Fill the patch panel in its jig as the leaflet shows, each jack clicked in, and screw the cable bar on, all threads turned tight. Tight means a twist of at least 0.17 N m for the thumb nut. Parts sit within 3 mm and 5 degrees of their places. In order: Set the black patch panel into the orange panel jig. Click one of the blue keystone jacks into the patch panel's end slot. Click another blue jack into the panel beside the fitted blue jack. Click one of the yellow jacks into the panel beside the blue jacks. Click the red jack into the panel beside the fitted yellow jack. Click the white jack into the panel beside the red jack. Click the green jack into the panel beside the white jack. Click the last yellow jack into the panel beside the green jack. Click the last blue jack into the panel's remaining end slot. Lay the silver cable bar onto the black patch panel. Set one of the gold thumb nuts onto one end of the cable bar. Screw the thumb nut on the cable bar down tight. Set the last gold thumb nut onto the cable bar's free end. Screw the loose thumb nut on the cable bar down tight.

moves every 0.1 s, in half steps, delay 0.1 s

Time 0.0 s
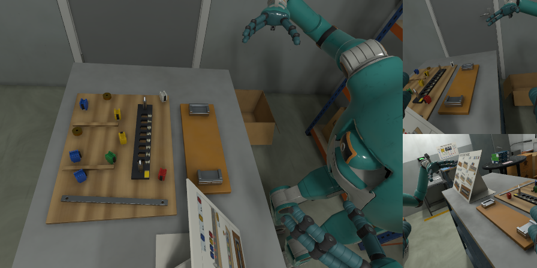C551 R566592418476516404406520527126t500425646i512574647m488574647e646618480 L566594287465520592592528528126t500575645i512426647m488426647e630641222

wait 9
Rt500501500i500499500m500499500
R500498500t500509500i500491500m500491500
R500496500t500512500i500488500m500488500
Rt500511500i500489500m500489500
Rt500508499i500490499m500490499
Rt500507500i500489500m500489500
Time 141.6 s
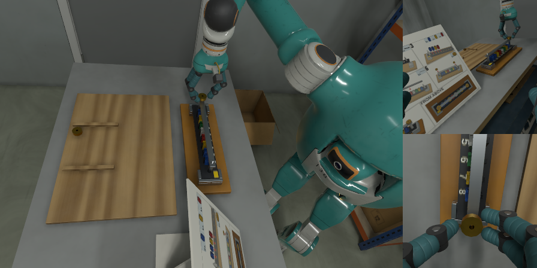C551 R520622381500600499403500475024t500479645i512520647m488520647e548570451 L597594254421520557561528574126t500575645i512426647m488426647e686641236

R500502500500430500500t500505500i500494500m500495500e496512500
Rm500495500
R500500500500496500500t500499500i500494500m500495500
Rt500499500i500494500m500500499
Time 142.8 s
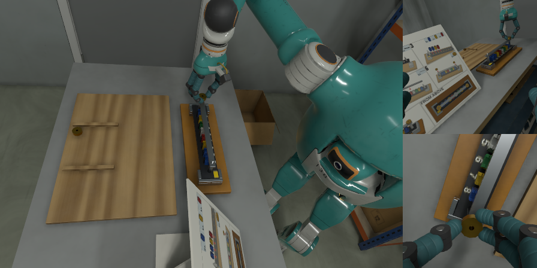C551 R520622381500600500409500458015t500483645i512514647m488516647e548571451 L597594254421520557561528574126t500575645i512426647m488426647e686641236

R499500498499622498500t500510496i500493497m500492497
R500500500500620500500t500511496i500492497m500491497e503488498
R500500500500620500500i500491497m500490497
R500500500500620500500
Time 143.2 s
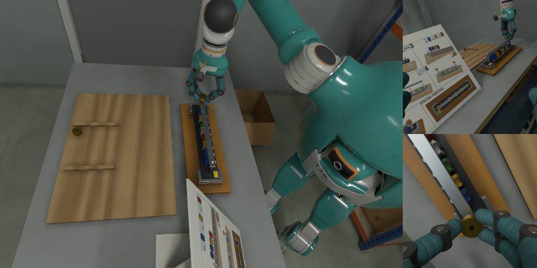C551 R520622381500600500411500545015t500483645i512514647m488516647e548568450 L597594254421520557561528574126t500575645i512426647m488426647e686641236

R500500500500620500500e503490498
R500500500500620500500i500492497m500491497
R499500498499620498500
R500500500499620498500
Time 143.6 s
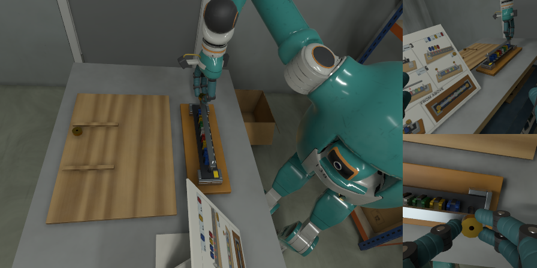C551 R520622381500600500480499598014t500483645i512514647m488516647e549565450 L597594254421520557561528574126t500575645i512426647m488426647e686641236

R500500500500620500500e505486497
R500500500500620500500
R499500498500620500500
R499500498500622500500e507484496
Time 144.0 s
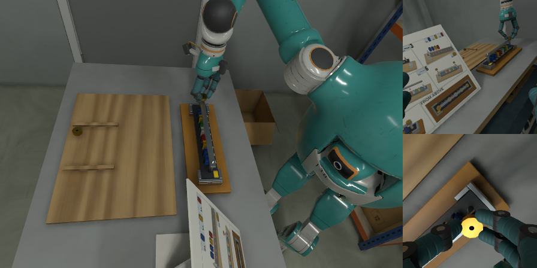C551 R520622381500600500564500577014t500484645i512514647m488516647e551561449 L597594254421520557561528574126t500575645i512426647m488426647e686641236

R500500500500620500500
R500500500498620501500e510484497
R500500500500620500500
R500500500500620500500
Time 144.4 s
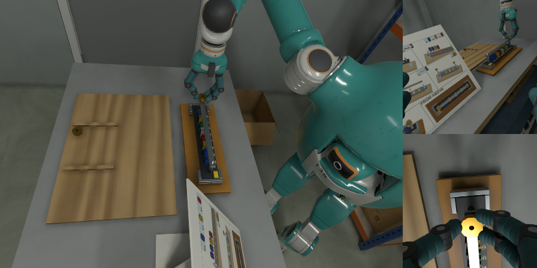C551 R520622382500600500600500498014t500483645i512514647m488516647e553557448 L597594254421520557561528574126t500575645i512426647m488426647e686641236

R500500500500620500500e512478493
R500500500498620501500
R500500500498622501500e516476491
R500500500499620498500
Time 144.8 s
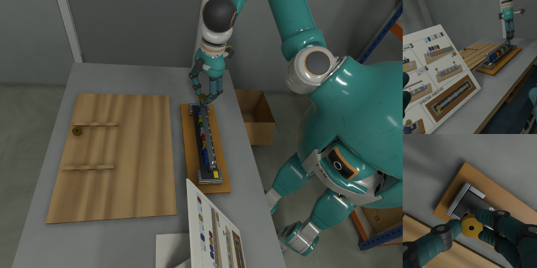C551 R520623382500600500561500421014t500483645i512514647m488516647e555552446 L597594254421520557561528574126t500575645i512426647m488426647e686641236

R500500500499620498500e515472486
R501500502500614500500
R501500502500570500500
R501500502500526500500
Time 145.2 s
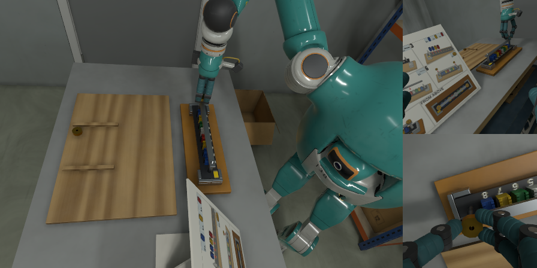C551 R520623382500600500489500401014t500483645i512514647m488516647e559546443 L597594254421520557561528574126t500575645i512426647m488426647e686641235

R498500501t500509496i500493497m500492497
Rt500508497i500495498m500493497
Rt500506498i500496498m500495498
Rt500502500i500498500m500498500
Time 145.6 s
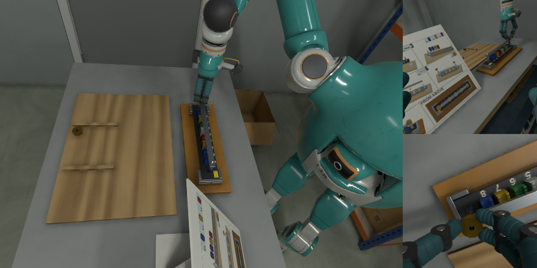C551 R520623382500600500478500402016t500483646i512515647m488517647e559545442 L597594254421520557561528574126t500575645i512426647m488426647e686641235

Rt500499500i500501500m500501500
Rt500498500i500502500m500502500
Rt500497500i500503500m500503500
Rt500496500i500503500m500503500
Rt500497500i500503500m500503500
hold
Rm500501500
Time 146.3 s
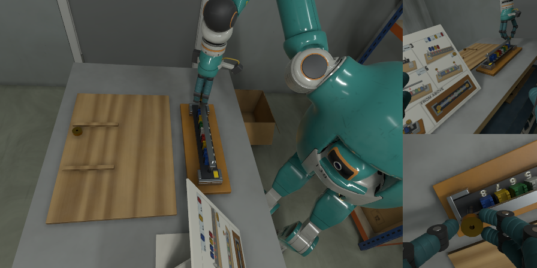C551 R520623382500600500478500402024t500479646i512519647m488521647e559545442 L597594254421520557561528574126t500575645i512426647m488426647e686641236

hold
R500500500500492500500i500501500
R499498498500450500500e490518511
R497496499500406500500m500499500
R497496499500386500500e482532517
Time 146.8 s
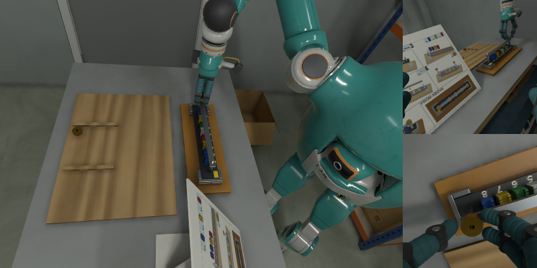C551 R520622382500600500493500400025t500478646i512520647m488521647e559546443 L597594254421520557561528574126t500575645i512426647m488426647e686641236

R499496498501382502500
R499498498501380502500e484530512
R500500500503380501500
R499500498501380502500
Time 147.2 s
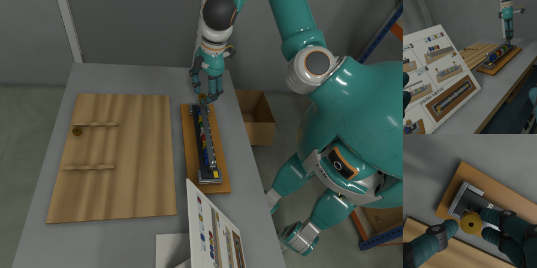C551 R520622382500600500572500430025t500478646i512520647m488520647e555553446 L597594254421520557561528574126t500575645i512426647m488426647e686641236

R501500497500380500500e486524508
R501500497500382500500
R499500498500382500500e487522505
R502500499501380502500
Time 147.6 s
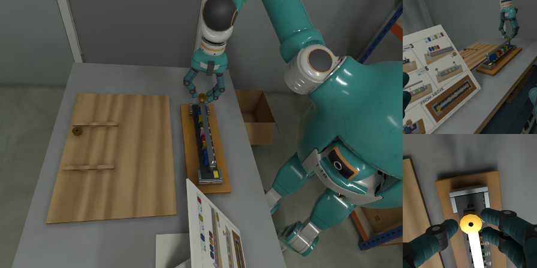C551 R519622381500600500599500512025t500478646i512520647m488520647e553557448 L597594254421520557561528574126t500575645i512426647m488426647e686641236

R502500499501380502500e490520503
R502500499501382502500
R501500497500382500500
R502500499500382500500e492518502
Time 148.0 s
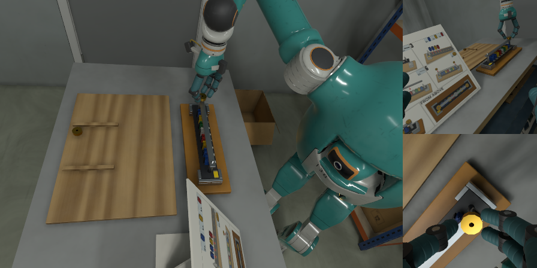C551 R520622381499600500553500585025t500478646i512520647m488520647e551562449 L597594254421520557561527574126t500575645i512426647m488426647e686641236

R503500501500380500500
R501500502501380502500e495516503
R501500502501382502500
R502500499500382500500e492518502
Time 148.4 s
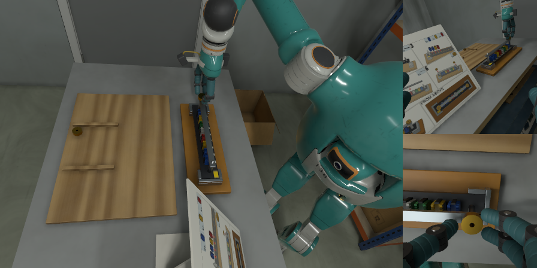C551 R520622381500600500468500595025t500478646i512520647m488520647e550565450 L597594254421520557561528574126t500575645i512426647m488426647e686641236

R502500499500380500500
R501500502500380500500
R499500503500382500500e495516503
R498502501501382502500
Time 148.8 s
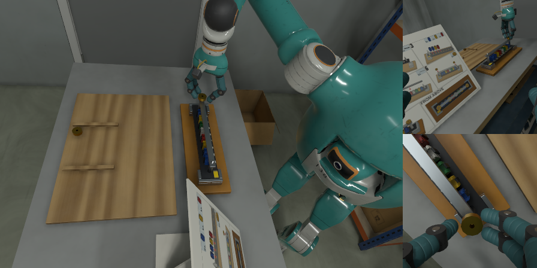C551 R520622381500600500406500534025t500478646i512520647m488520647e549568450 L597594254421520557561528574126t500575645i512426647m488426647e686641236

R498502501501382502500
R501504502500380500500e496516500
R500502500500390500500t500505500i500495500m500495500
R500502500500430500500t500506500i500494500m500494500
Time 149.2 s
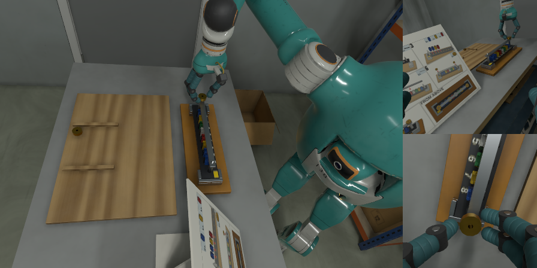C551 R520622381500600500414500449025t500478646i512520647m488520647e547571451 L597594254421520557561527574126t500575645i512426647m488426647e686641236

R500500500500474500500
Rt500500499i500494500
Ri500494499m500499499
R498502501t500500499i500494499
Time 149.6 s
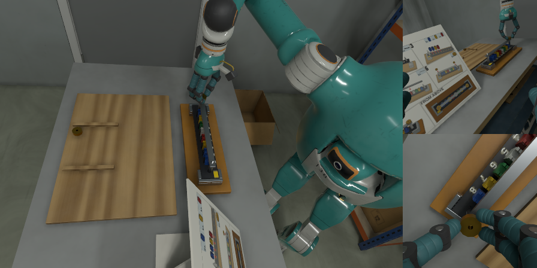C551 R520622381500600499434500425017t500481646i512515647m488517648e547572451 L597594254421520557561528574126t500575645i512426647m488426647e686641236

Rt500506499i500498499m500496499
R501500502t500510497i500496498m500493498
Rt500513496i500493497m500491497
Rt500509497i500494498m500493498
